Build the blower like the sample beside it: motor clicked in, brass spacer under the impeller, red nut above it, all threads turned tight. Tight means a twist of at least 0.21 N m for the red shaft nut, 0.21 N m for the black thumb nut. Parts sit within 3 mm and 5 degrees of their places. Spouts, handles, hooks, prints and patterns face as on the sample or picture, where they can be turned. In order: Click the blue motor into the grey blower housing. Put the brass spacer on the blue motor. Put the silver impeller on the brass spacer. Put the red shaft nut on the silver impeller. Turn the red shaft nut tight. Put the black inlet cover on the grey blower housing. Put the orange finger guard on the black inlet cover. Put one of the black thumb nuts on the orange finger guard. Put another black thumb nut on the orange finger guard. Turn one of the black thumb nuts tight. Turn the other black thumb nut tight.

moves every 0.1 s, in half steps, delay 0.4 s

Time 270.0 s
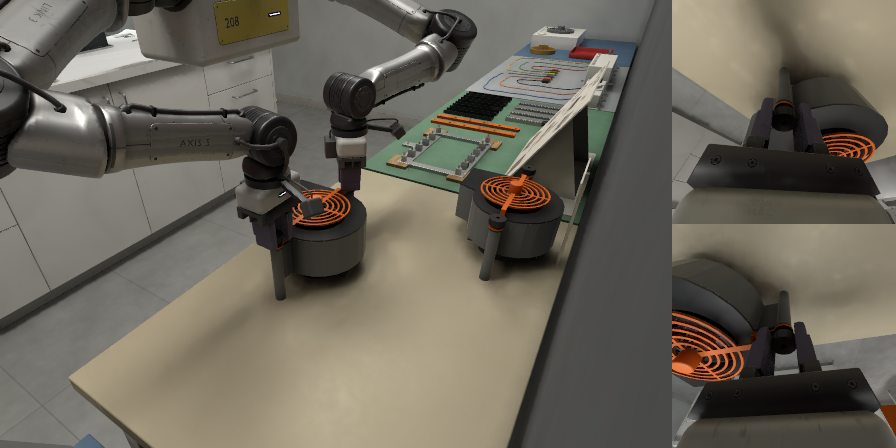C533 R472604395500600500443500418027e412533346 L505605445500600500510500400027e560547503

hold
R500504498498544500500 L500498500500544500500
R500504498498588500500 L500498500500590500500e510460480
R500504498500604500500 L500498500500606500500
R500504498500606500500e497512505 L500498500500606500500
R500504498498606500500 L500498498500606500500
R500504498500606500500 L500498498500608500500e503456476
R500504498500606500500 L500498500500608500500
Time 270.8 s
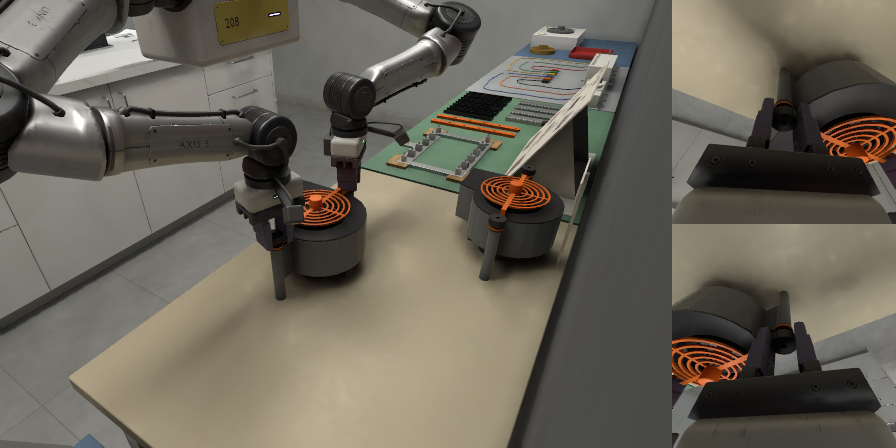C533 R472604395500600500406500465027e410536347 L505605445500600500450500413026e562540500

R500504498500606500500 L500498500500606500500
R500504498500606500500 L500498498500606500500e500458478
R500504498500606500500 L500498498500608500500
R500504500500606500500 L500498498500608500500
R500504500500608500500e495512505 L500498498500606500500e493460474
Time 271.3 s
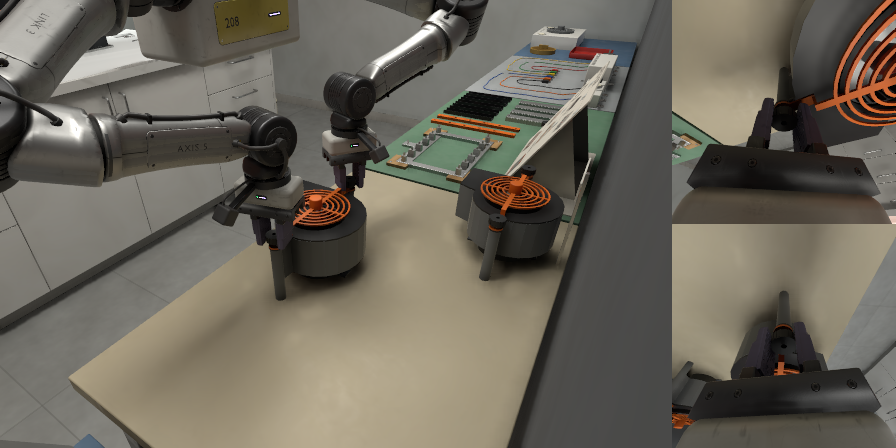C533 R472604395501600500413500550027e408539348 L505605445500600500401500486026e563530495

R500504500500608500500 L500498500500606498500
R500504500500606500500 L500498498500608498500
R500504500500606500500 L500498500500608500500
R500504500500606500500 L500498500500608500500e487462475
R500504500500606500500 L500498500500606498500
